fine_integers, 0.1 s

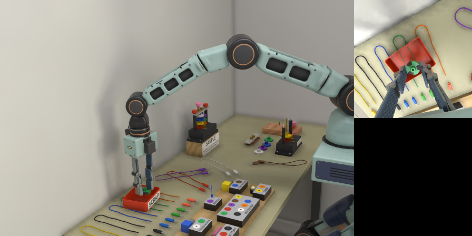R 600 310 729, 0 0 -100, -20 -98 0, 35. Base. Camera -141 1310 1358, 49 -82 -31, -86 -50 -5
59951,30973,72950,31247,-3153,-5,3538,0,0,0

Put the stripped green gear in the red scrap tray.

60015,30896,70150,31292,-3041,56,2560,3,1,0
